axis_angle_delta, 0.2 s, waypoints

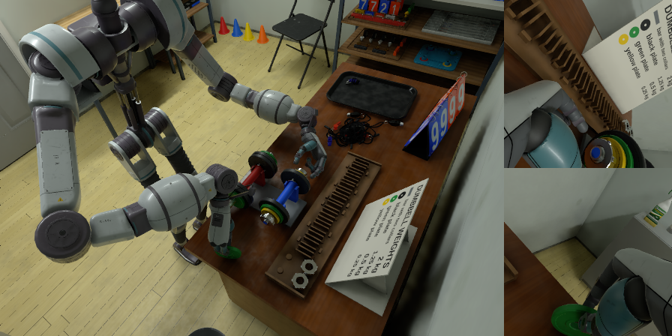R 550 -215 87, 0 1 -100, 32 -95 -1, 0, tips 21 50 152, 25 74 155, 9 56 78. L 611 226 86, 1 -100 -1, -84 -1 54, 42, tips 22 -15 153, 22 -101 155, 9 -54 93. Base. Camera 990 -549 1090, -42 50 -75, 82 56 -9

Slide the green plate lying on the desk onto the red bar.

right position: 0.0 0.0 -0.2; rotation: 0.81 0.59 -0.06 0.3; thumb: 1.0 3.5 -1.7; index: 0.6 -3.6 -1.8; middle: 0.0 -0.1 0.1
left position: 0.1 0.0 0.0; rotation: -0.72 0.62 -0.32 0.4; gripper: 4.2; thumb: -0.1 -0.1 0.0; index: 0.0 0.0 0.0; middle: 0.0 0.0 0.0
base: 0.0 0.0 0.0
